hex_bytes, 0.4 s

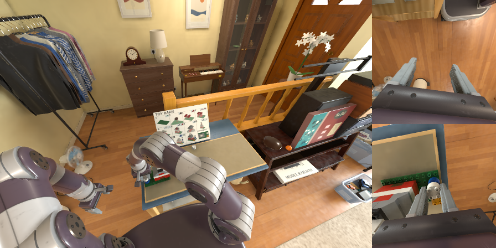R -243 748 320, -1 100 1, -95 -1 -32, 30. L -423 721 184, 0 100 0, 3 -1 -100, 76. Base. Camera 821, 0 69 73, 100 0 0

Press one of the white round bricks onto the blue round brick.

7F580F845800800800FFF8008008008008008002FB800800800
